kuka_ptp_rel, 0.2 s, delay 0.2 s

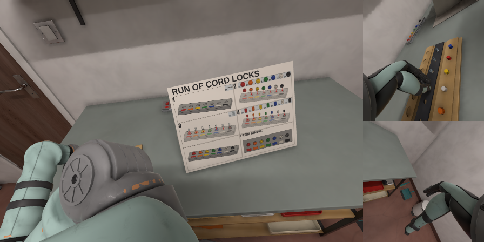R joints 107 83 -68 132 -128 100 -134, 428 -186 278, 0 0 -100, 100 0 0, 81, tips 13 -10 103, 18 89 104, 3 90 105. L joints -53 -2 78 121 110 -88 -13, -62 538 25, 1 0 -100, -84 -54 0, 0, tips 13 -32 104, 20 -44 105, 5 -47 105. Torso joints 227. Base. Head 62 39. Camera 105 76 517, 26 69 -68, 88 -46 -13

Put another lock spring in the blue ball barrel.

R: PTP_REL {A1 0.12, A2 -0.03, A3 0.02, A4 -0.08, A5 0.05, A6 0.09, A7 -0.08}
L: PTP_REL {A1 -1.14, A2 1.58, A3 0.96, A4 1.51, A5 1.35, A6 -0.73, A7 3.20}
L: GRIP(0.0)
L: SET_index({index_x 0.1, index_y 1.0, index_z 0.0})
